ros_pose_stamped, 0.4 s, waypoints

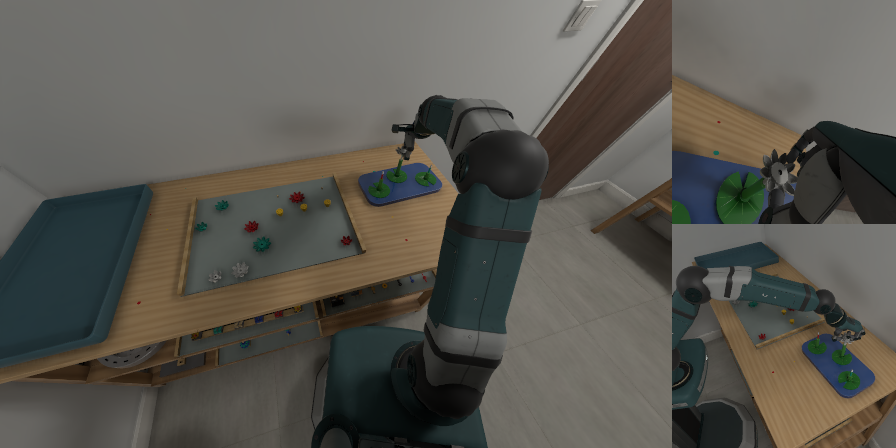R 727 5 127, 0 4 -100, 100 -7 0, 25, tips 17 19 106, 16 75 108, 6 45 64. Camera 14 181 615, 60 6 -80, 10 -99 0
pose: {position: {x: 0.7271, y: 0.0054, z: 0.1269}, orientation: {x: -0.733, y: -0.680, z: -0.015, w: 0.014}}
gripper: {position: 0.0254}
thumb: {thumb_x: 0.0168, thumb_y: 0.0194, thumb_z: 0.1062}
index: {index_x: 0.0164, index_y: 0.0748, index_z: 0.1075}
middle: {middle_x: 0.0061, middle_y: 0.0447, middle_z: 0.0635}

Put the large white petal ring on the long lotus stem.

pose: {position: {x: 0.7270, y: 0.0056, z: 0.1155}, orientation: {x: -0.733, y: -0.680, z: -0.016, w: 0.015}}
gripper: {position: 0.0100}
thumb: {thumb_x: 0.0163, thumb_y: 0.0246, thumb_z: 0.1049}
index: {index_x: 0.0165, index_y: 0.0692, index_z: 0.1058}
middle: {middle_x: 0.0061, middle_y: 0.0447, middle_z: 0.0634}
